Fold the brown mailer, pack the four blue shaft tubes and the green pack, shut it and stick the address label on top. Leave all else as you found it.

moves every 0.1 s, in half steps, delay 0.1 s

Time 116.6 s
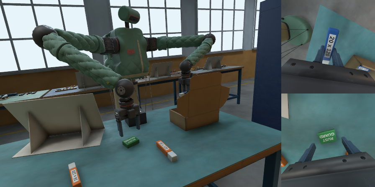C513 R477583416501600500580499559086e381453454 L580574535500600500551500414025e659469621

Re557456487
Re558456489
Re556464490
hold
hold
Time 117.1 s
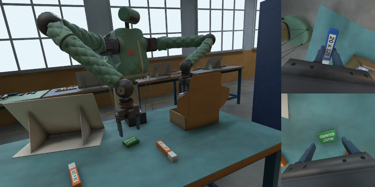C513 R477583416501600500580499559086e389442453 L580573535500600500551500414025e659468621

R497496503
hold
hold
R500522503e508544491 L498496476500484500500
R498548501500498500500e501578489 L498496447500470500500
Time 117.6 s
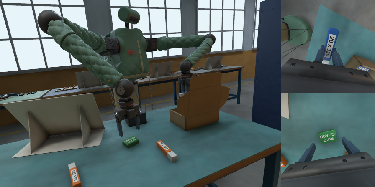C513 R477583416500600500580499559086e390441453 L580573535500600500551500414025e659468621

R496558501e500586490 L494498433500462500500
R497548500e498576494 L494498430499462498500
R498536501e497562497 L492496434499462498500
R498526504 L495494437498462501500
R499510506e503540497 L496494439498462501500
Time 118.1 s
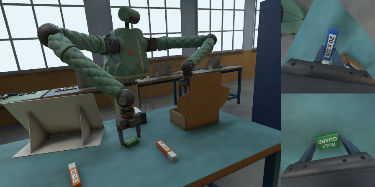C513 R477595415500600501580499560086e386457452 L579574519500600500576500434025e656470608

R502500506498500501460 L496496436500462500500
R500498503500500500460 L496496436499462498500
R501498502500500500460 L495496434499462498500
L495496434498462501500
R500496503500500500460 L495496437498462501500
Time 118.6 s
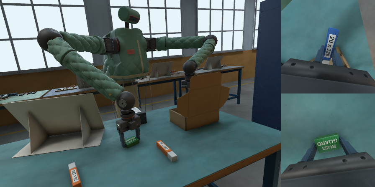C513 R477597415500600501580499560069e385461452 L578573501500600500594500465025e651474595

R500496503500500500490 L496496436499462498500e472516443
R500496503500500500490 L495496437499462498500e469510440
R500496503500500500490 L495496437500462500500e467514441
R500494503 L495494434498462501500e467516444
R501480504e500514500 L496496436498464501500e466518445
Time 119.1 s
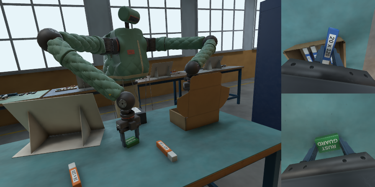C513 R476597415500600501580499560067e385461452 L577573483500600500600500499025e645476582

R501460504e483518504 L496496436499462498500
R498434504e465522511 L495496437499462498500e472514463
R500412503e466506512 L493494441499464498500e461518446
R500400503e476484509 L498494463500478500500e472514463
R501410502e493476504
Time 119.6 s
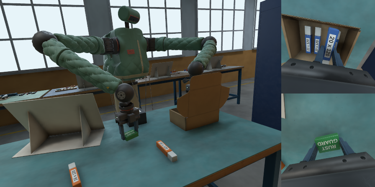C513 R476585415500600501580499560067e375462456 L575573466500600500594500533025e637478571

R503440503
R501476504 L501496504
hold
L498496501
hold
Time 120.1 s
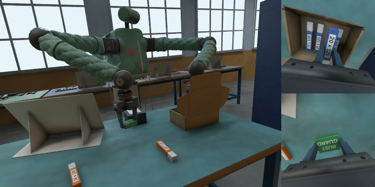C513 R476573416500600501580499560067e371458457 L575574464500600500593500536025e636479569

hold
L501494504
R499494506 L501492504
hold
R500496503
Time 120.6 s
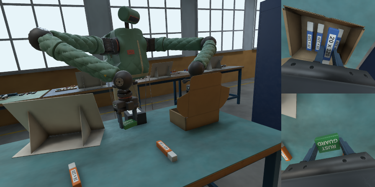C513 R476573416500600501580499560067e371458457 L575573464500600500594500535025e636479569

hold
hold
L500520503500498500500
L501544504
L499560506e480540482
L500564503e480544485
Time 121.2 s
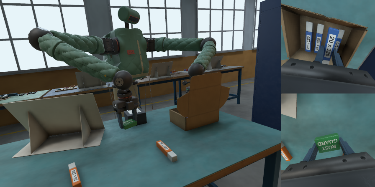C513 R476573416500600501580499560067e371458457 L575578464500600501593500536025e635482569

L500560503e479542484
L501558504e479540484
L501542502
L500530503
L500512503
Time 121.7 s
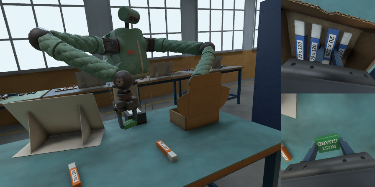C513 R476573416500600501580499560067e371458457 L575594464500600501593500536025e632490567

L500502503497500500515
L500496503500500500508
hold
hold
hold
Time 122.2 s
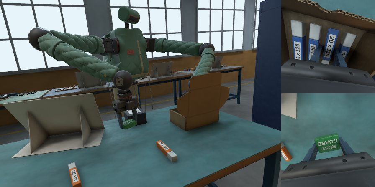C513 R476573416500600501580499560067e371458457 L575596464500600500593500536036e632491567

hold
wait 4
R508496506 L501494502
R540496524500504500500 L501480502
R577496543500506500500e571504473 L500462503
R597496552498508501500e588500469 L501442504
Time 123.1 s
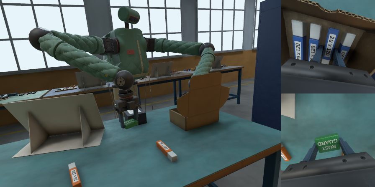C513 R479573417500600501581499559067e374458456 L575595464500600500593500536033e632490567

R601496554498508501500e597506470 L503426503
R598496554500508500500e594508472 L503416503e505462496
R596494554500508497500e595508477 L504414505500502500505e504462499
R598494554500508497500e600508477 L523424515500516500500e514466514
R597498555500508500500e604514482 L546444527500528500500e522476526
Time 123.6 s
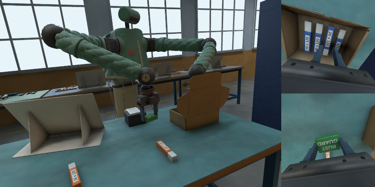C513 R505573430500600500585500553067e394457450 L576576464500600500593500536033e636480569

R600496553500508500500e602516486 L562450532500534500500e526472535
R601496554500508500500e602516489 L563450533500536500506
R598496554500508500500e603516493 L562448535500538500500
R598498554499508498500e608514497 L562448535500538500500
R598496554499508498500e607518501 L561450533500536500500
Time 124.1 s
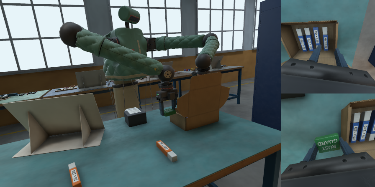C513 R531573444500600501588500547067e418458447 L590563472500600499600500507044e644471581

R599492551499508498500e609516504 L561444530500536500506
R598498554500508500500e611524510 L561452533503536500500
R597496552500508500500e608524512 L561450527502536499500
R596502554500508500500e606530516 L559462521500536500500
R591492547499508498500e599520517 L556456508498536501500
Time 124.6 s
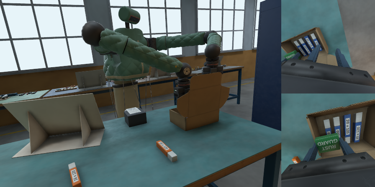C513 R557574457500600501592500540067e444461448 L606551480500600500596500473050e651464595

R555498532e565522514 L544476503499536506500
R517496512e528516506 L530480496498534510500
Re511514501 L522484492497534513500
L521488491496534514500
L524490488496532514500
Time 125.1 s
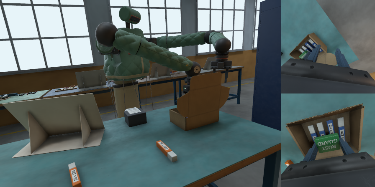C513 R570573464500600500593500537067e456462450 L618544480493600499583505444050e654463601

L528490487497532513500
L527492486497532513500
L526492484496534514500
R497496500500502500500 L524492483496534514500
L523490484497534513500
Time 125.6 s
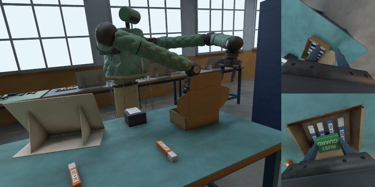C513 R570573464500600500593500537067e456462450 L627542476479598500558513420050e653468600

L526492484497534513500e483520460
L524490485496532511500e483518460
L514494491498518507500e485516466
Le488512473
hold
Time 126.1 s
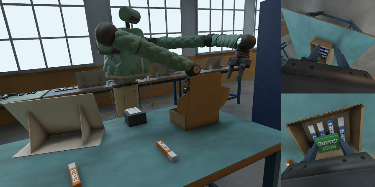C513 R570573464500600500593500536067e456462450 L632541472470595505536516408050e652470596

L497494503499500498500
hold
hold
R496498501 L496498498
R494498499
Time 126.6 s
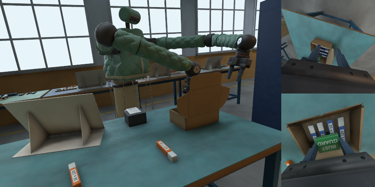C513 R570573464500600500593500536067e456462450 L632541472470595504536515408050e652469597

L494496499
hold
hold
hold
R496522501
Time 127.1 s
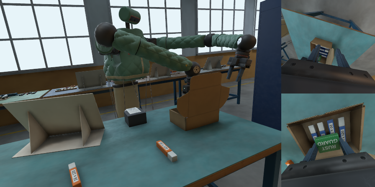C513 R570573463500600500593500536067e456462450 L632541472470595504536515408050e652470596

R497548503e526540507
R497564503e530548509
R499558498e525548508
R496550501e522548508
R498532501
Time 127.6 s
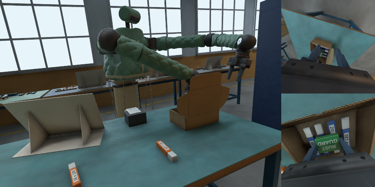C513 R570587463500600500593500536067e458468451 L632542472470595504536515408050e652469596

R498512501
R495504504500500500514
R497496500500500500513
hold
hold
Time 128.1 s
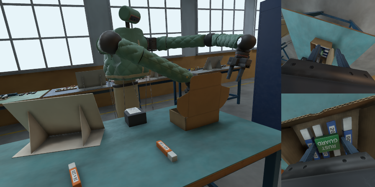C513 R570590463500600500593500536081e459471451 L632541472470595504536515408050e652469596

R497494503
R497476503
R497454500
R497428500e499470498
R493416501500498500495e495460497
R470418491500486500500
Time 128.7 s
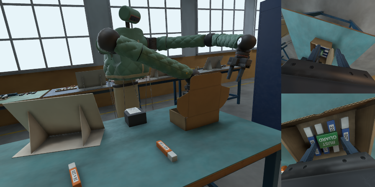C513 R570579463500600500593500536080e457463450 L632541472470595504536515408050e652469596

R439438483500472500490
R426446476502464499500
R420450475500462500495e433476490
R424450477500464500500e438474494
R428450479501464502494
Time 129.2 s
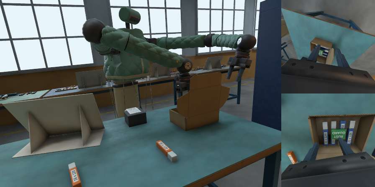C513 R556565459501600500582499557065e440456448 L632541472470595504536515408050e652470596

R425450478501464502500
R424450477500464500495
R424450474500464500500e432480502
R424450474500464500496
R435456471500464500500
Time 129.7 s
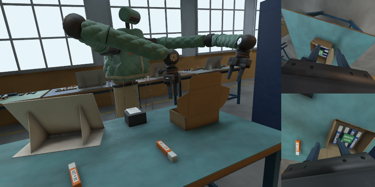C513 R537553453501600500559499581054e418448447 L632541472470595504536515408050e652470596

R441464466500464500500
R462474469502466496500
R476482473505466491500e468514503
R484488477507466489500e476514502
R487488477507466489500
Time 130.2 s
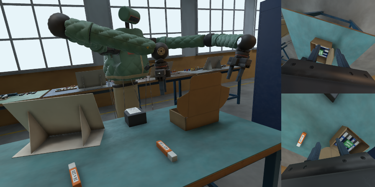C513 R524545444504600503530496595050e402447449 L632541472470595504536515408050e652469596

R487490475505466488500
R487490475505466488500
R487492472505466488500
R489492470505468488500
R490492472505468488500e499522498
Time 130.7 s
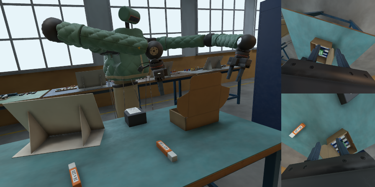C513 R521543437513599511498489599050e393451451 L632541472470595504536515408050e652469596

R490492472505466488500e503522497
R490492472505466488500e507524496
R488492473505468488500e507526496
R491494486504480492500
hold
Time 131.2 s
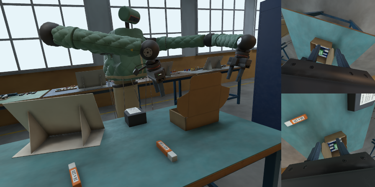C513 R518541429519596521467486593050e389455451 L632541471470595504536515408050e652469596

hold
hold
R501496502
hold
R522496498 L486498486
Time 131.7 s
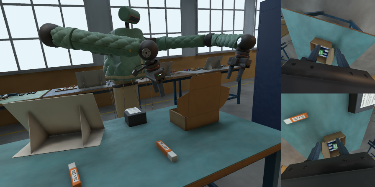C513 R518541428520595522464486592050e388456451 L632541472470595504536515408050e652469596

R561496492497500500500 L462498456497500500500
R591498488e606506478 L444498435496500498500
R598500487497500500500e617508479 L440502427495500497500
R585510493497500500493e599514486 L447512442496500498493
R558530504e578524491 L457532470
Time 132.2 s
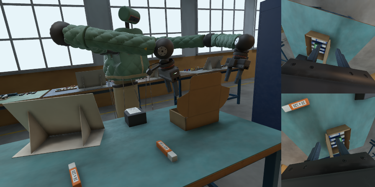C513 R536541425519596521464487592050e404456448 L620542457472596502536512408050e646471585

R530548512497500500486 L473548496497500500486e479536465
R515550516 L480548504e483532476
R510536512 L487532503
L494520505
hold
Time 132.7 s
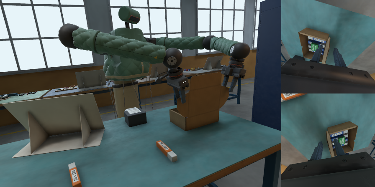C513 R543553427519596520464488592036e414460447 L614553455472596501536511407036e643476580

R498496501
R500498503499500498464 L500496503500500500464
hold
R500496503
hold
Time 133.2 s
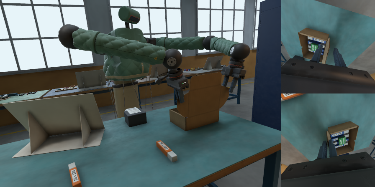C513 R543553427520596520464488592002e414461447 L615553455472596501536511407036e643476580

R500496503500500500500
hold
hold
hold
R498496504498508501500 L497496505499492498500
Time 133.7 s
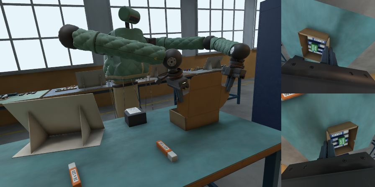C513 R543553427520596520463488592002e414461447 L615553455472596501536512407002e643476580

R496494511497524503500 L495496512499476496500
R497494518497536503500 L491496518499466496500
R497494521497538503500 L490496519499464496500
R497494521497538503500 L488496517499462496500e505494509
R498494520497538503500 L488496517499462496500
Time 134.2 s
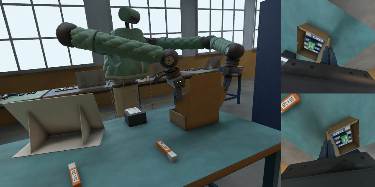C513 R542553430522597512487491599002e411458447 L613553458475597493558509419002e646475585

R499494521497538503500e517490499 L487496516499462496500
R501494520497538503500e524488498 L486496514500462497500
R502494522498540501500e527488498 L486496514500462497500
R504496520498538501500 L485496513500462497500
R504496520498538501500 L485496513499462496500
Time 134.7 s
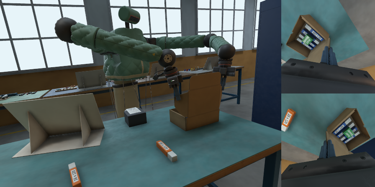C513 R542553435523597501523494597002e411453447 L610552462483597485583506444002e649471591

R504496520498538501500 L485496513500462497500
R506496521498538501500 L483496511500464497500
R506496521498538501500 L482496510500462497500
R508496519498536501500e537496498 L482498510500464497500e492496484
R508496519498536501500e540496498 L482498510499464498500e492496484
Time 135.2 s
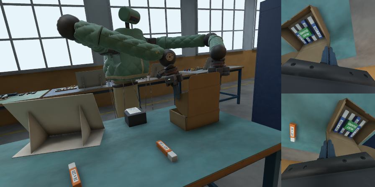C513 R544552439521597490555497584002e414450447 L606552464492597479597503476002e650469593

R510496518498536501500e540498498 L482498507499464498500
R510496518498538501500 L481498505499464498500
R510496518498538501500 L481498505499462498500
R511496517500536500500 L483498504499462498500
R513496515500536500500 L481498502499464498500
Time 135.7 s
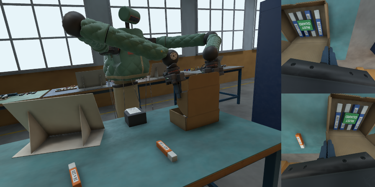C513 R546553443515597481580499560002e421447447 L602552465502597476599501510002e650467592

R513496513500538500500e547506500 L482498500499462498500e482504468
R513496513499538498500e550502501 L482498500499462498500e486504467
R513498513497538500500e547508500 L482498500499464498500e483508467
R508502519491530495500e538512500 L484504508489472496500e494514484
R499508527480514491500 L487510521478486492500e506520513
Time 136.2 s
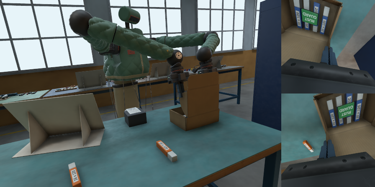C513 R549553445508596475596500529002e429446448 L597553464512596476590500543002e648466587

R489514534470502488500 L485516533470496488500e513524528
R486518537466498487500 L486520537466500487500
R487522534466498487500 L487522534466502487500
R490524532466500487500e529534497 L488524530466502487500
R488528530465500485500e538538500 L488528526465500485500
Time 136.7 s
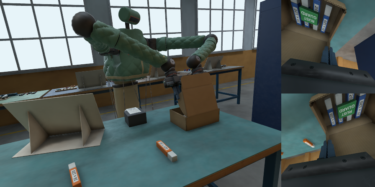C513 R547558453518584448596497527002e432449448 L594557472523584450589503546002e652471596

R489528527466498487500 L489528524466500487500
R490530526466498487500e530562499 L489530524466500487500
R491532523466500487500e520588499 L489532522466500487500e497544513
R491534523466500487500e511604501 L490534519465500485500e493576524
R491534518466498487500e507608505 L490534516467502485500e490592529
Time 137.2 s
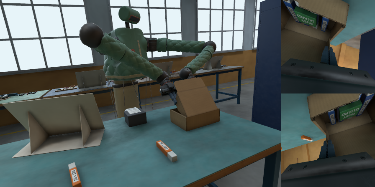C513 R545565459527559424596493528002e438462447 L592565478532559426589507544002e653485605

R493536516466498487500e512598508 L491534518467500485500e486586524
R493536514466498487500e517590512 L492534512467500485500e483574514
R496528511476500489500e515568511 L492526509476500489500e485556507
R496514508488500495500e508540506 L494514505488502495500e490526498
R497504505499500498518 L496502501499502498518e495504491
